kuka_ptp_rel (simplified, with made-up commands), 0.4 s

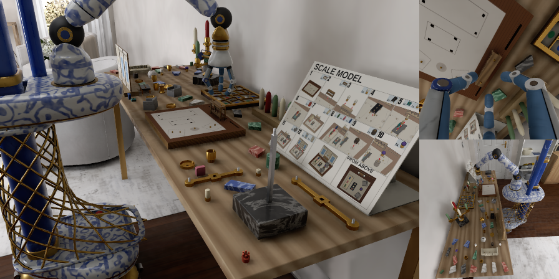R joints 8 44 -19 87 16 52 -32, 549 -187 890, -1 0 -100, 100 0 -1, 49, tips 0 -32 147, 28 16 146, -28 16 146. Torso joints 538. Base. Camera 39 -1302 1231, 35 84 -40, 92 -39 0

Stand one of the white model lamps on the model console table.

PTP_REL {A1 -0.04, A2 0.05, A3 -0.01, A4 -0.06, A5 -0.01, A6 0.02, A7 0.05}
GRIP(48.5)
SET_base({forward -1.1, left 16.7, turn_left 0.00})
